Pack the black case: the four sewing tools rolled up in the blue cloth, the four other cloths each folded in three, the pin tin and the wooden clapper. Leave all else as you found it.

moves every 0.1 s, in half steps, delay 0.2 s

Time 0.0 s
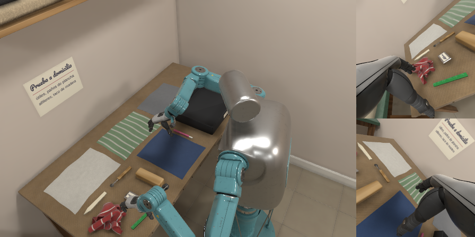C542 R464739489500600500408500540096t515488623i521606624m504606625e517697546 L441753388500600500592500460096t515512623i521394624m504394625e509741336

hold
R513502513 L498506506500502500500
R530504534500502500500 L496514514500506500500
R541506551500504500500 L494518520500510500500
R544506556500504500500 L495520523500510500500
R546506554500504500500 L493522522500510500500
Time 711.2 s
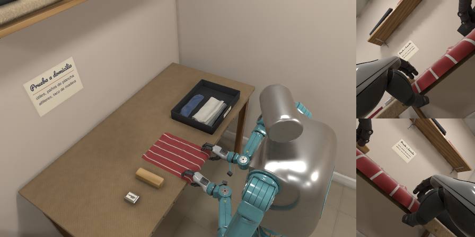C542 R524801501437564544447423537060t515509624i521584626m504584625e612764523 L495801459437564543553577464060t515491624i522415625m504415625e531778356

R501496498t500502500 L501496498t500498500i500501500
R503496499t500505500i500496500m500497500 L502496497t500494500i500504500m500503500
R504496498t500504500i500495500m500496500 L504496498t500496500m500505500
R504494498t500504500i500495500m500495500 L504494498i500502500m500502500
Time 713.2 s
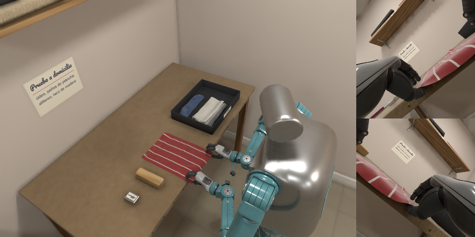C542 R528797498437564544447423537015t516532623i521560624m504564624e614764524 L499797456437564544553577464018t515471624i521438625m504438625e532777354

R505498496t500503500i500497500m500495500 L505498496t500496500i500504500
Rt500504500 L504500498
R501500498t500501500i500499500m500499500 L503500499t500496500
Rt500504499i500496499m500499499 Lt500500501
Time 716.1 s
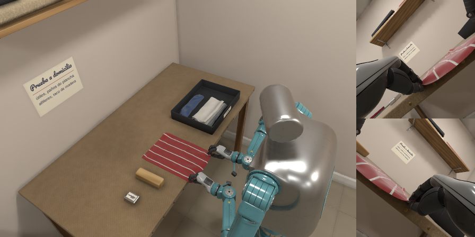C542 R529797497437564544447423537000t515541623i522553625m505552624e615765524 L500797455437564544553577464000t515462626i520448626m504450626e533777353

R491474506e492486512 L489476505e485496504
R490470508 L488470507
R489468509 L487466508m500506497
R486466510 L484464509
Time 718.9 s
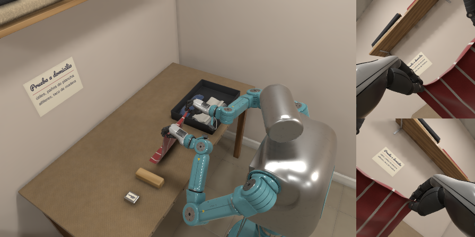C542 R500727518437564544447423537000t515541623i522553625m505552624e594733539 L471728475437564544553577464000t516463626i522450625m504451626e501761387

R496446502e488466504 L498446503
R500444500e488462504 L500444500
R506440494 L506440494
R514436490502500501500 L514438490
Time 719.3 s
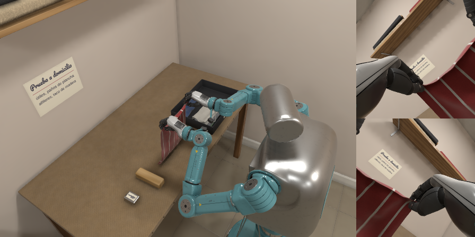C542 R499716519437564544447423537000t515541623i522553625m505552624e591727539 L470716476437564543553577464000t516463626i522450625m504451626e497754394

R523434484 L524434485501500503500
R530434479501500503500 L530434479502500504500e484460528
R534438477502500504500e490462501 L533438479e485458526
R530446479e493462500 L530444479501500503500
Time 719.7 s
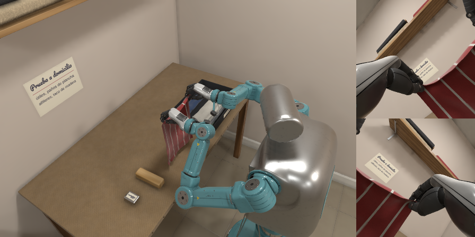C542 R502702516437564544448423536000t515541623i522553625m505552624e588719540 L473702474436563544552577464000t516463626i522450625m504451626e495747400

R525454483502500501500 L525454483
R518468488 L518468488502500501500e489468509
R509484494 L509486494e490480501
hold
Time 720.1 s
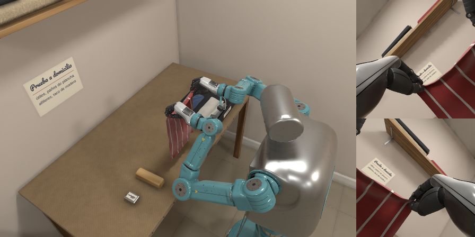C542 R508691512435562545449421535000t515541623i522553625m505552624e586712539 L479691470435562545551579464000t516463626i522450625m504451626e492738405

hold
hold
hold
L498500499
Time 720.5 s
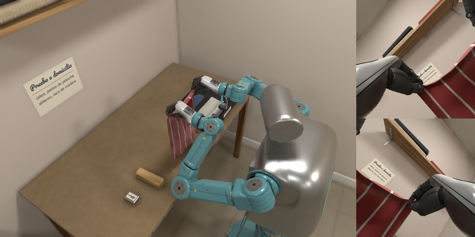C542 R509690512435562545449421535000t515541623i522553625m505552624e586711539 L480690469435562545551579465000t516463626i522450625m504451626e491736405

hold
hold
hold
hold
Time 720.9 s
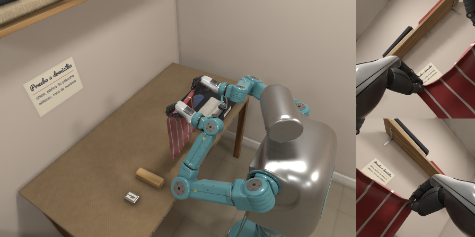C542 R509690512435562545449421535000t515541623i522553625m505552624e586711539 L480690469435562545551579465000t516463626i522450625m504451626e491736405

hold
hold
hold
hold
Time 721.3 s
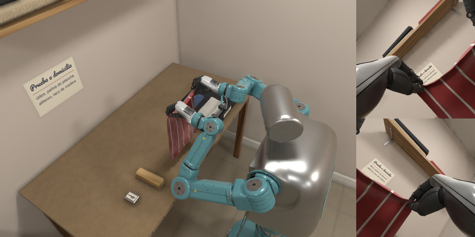C542 R509690512435562545449421535000t515541623i522553625m505552624e586711539 L480690469435562545551579465000t516463626i522450625m504451626e491736405

hold
hold
hold
hold
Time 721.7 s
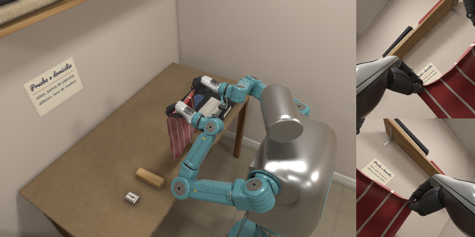C542 R509690512435562545449421535000t515541623i522553625m505552624e586711539 L480690469435562545551579465000t516463626i522450625m504451626e491736405

hold
hold
hold
hold
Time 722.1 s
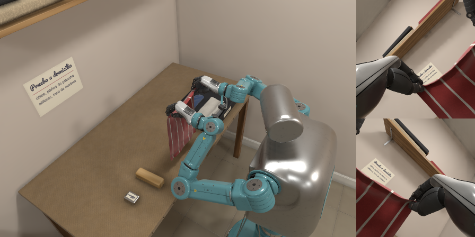C542 R509690512435562545449421535000t515541623i522553625m505552624e586711539 L480690469435562545551579465000t516463626i522450625m504451626e491736405

hold
hold
hold
hold
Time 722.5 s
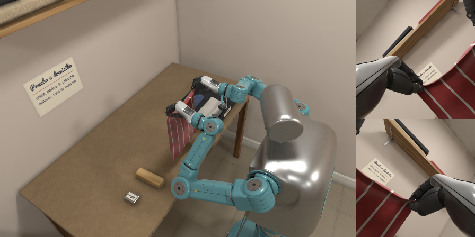C542 R509690512435562545449421535000t515541623i522553625m505552624e586711539 L480690469435562545551579465000t516463626i522450625m504451626e491736405

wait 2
B500498500
B501492500
B502482500
B503472500
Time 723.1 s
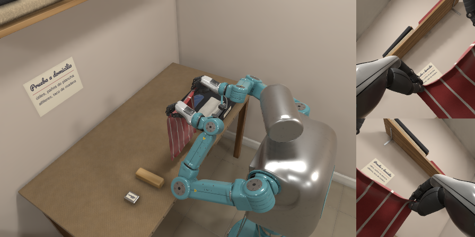C542 R509690512436562545449421535000t515541623i522553625m505552624e586711539 L480690470435562545551579465000t516463626i522450625m504451626e491736405

B505463500
B506455500
L501500503 B506448500
B507443501
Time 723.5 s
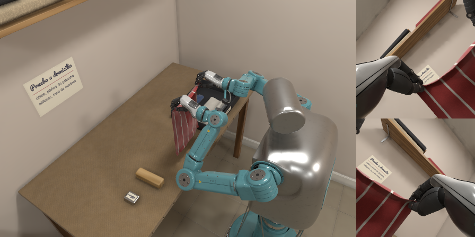C542 R515690524436562545449421535000t515541623i522553625m505552624e591711549 L486690481435562545551579465000t516463626i522450625m504451626e496736415

B507439501
B508435500
B508433500
B508432500
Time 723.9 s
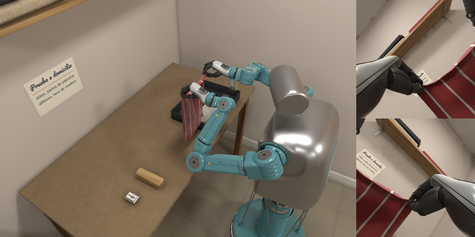C542 R527690546435562545449421535000t515541623i522553625m505552624e603711571 L498690504435562545551579465000t516463626i522450625m504451626e508736437

B508433500
B508435501
B507439501
B507444500
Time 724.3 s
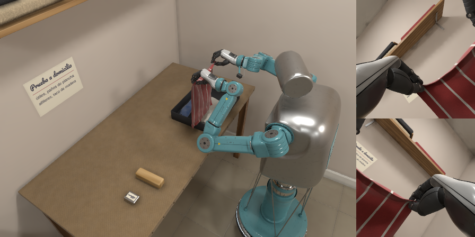C542 R541690573435562545449421535000t515541623i522553625m505552624e617711598 L512690531435562545551579465000t516463626i522450625m504451626e522736463

B506450500
B505457500
B504465500
B503474500
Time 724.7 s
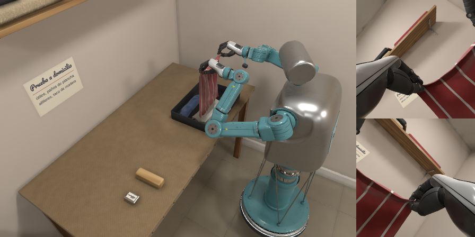C542 R553690594435562544449421535000t515541623i522553625m505552624e628711620 L524690552435562545551579465000t516463626i522450625m504451626e534736485

B502483500
B501492500
hold
hold
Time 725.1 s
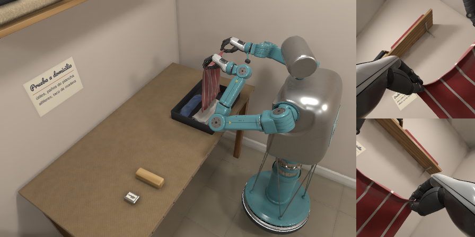C542 R557690604435562544449421535000t515541623i522553625m505552624e634711631 L529690561435562545551579465000t516463626i522450625m504451626e540736496

hold
hold
hold
hold
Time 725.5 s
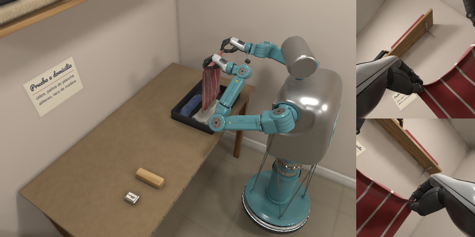C542 R557690603435562545449421535000t515541623i522553625m505552624e634711631 L528690561435562545551579465000t516463626i522450625m504451626e540736496

hold
hold
R504504498 L504502498
R506506494498500499500 L506506494498500499500
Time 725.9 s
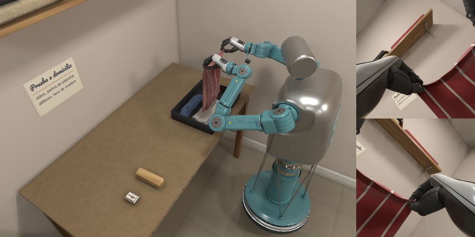C542 R557690603435562545449421535000t515541623i522553625m505552624e634711631 L528690561435562545551579465000t516463626i522450625m504451626e540736497

R510508492498500496500 L510510492498500496500
R511510491498500496500 L510510492498500496500
R514512490498500496500 L511512491498500496500
R514512490498500496500 L514512490498500496500
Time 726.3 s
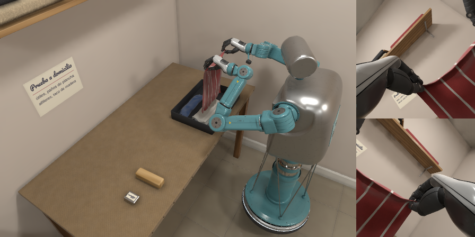C542 R559692602436563544448423536000t515541623i522553625m505552624e634711631 L530692560436563544552578464000t516463626i522450625m504451626e540736497

R514512490498500496500 L515514488496500495500
R514514490496500495500 L514514490496500495500
R514514490496500495500 L512514489496500495500
R512514489496500495500 L511514491496500495500
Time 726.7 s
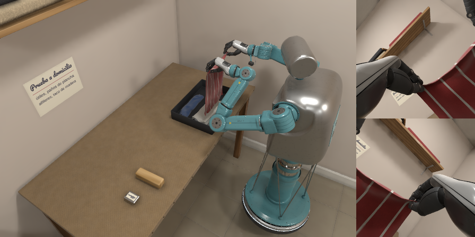C542 R562695600438566543446425537000t515541623i522553625m505552624e634712631 L533695557438566543554575463000t516463626i522450625m504451626e540737497

R511514491 L511514491
R510514492498500496500 L510514492498500496500
R509514494497502493500 L508512496496500495500e509510508
R505512496 L507512497496500495500e518518519
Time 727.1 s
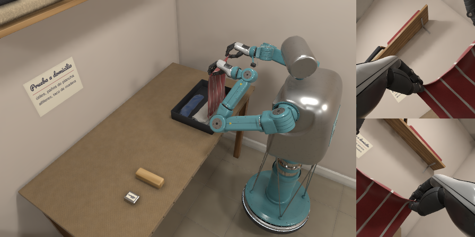C542 R564698598440568541444427539000t515541623i522553625m505552624e633713630 L535698555440568542556573461000t516463626i522450625m504451626e541738497

R502512497498500496500 L504512498498500496500e526526522
R501512498496500495500 L501510498498500496500e528526523
R500510500 L500510500498500496500e527522520
R500510500498500496500 L500512500498498496500e525520517
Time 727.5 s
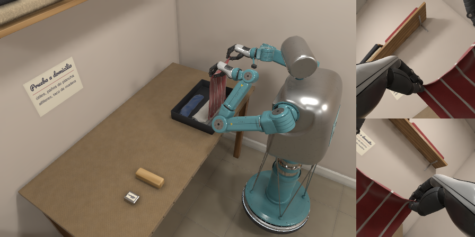C542 R566701597443571540441430540000t515541623i522553625m505552624e632714630 L536700555442571540558570459000t516463626i522450625m504451626e545742500

R500510500498500496500 L500512500497498498500e523518515
R500512500496500495500 L500512500495500497500e522518514
R499514502496500495500 L497514501496500495500e520514513
R495516504494500494500 L495516504496500492500e517512511
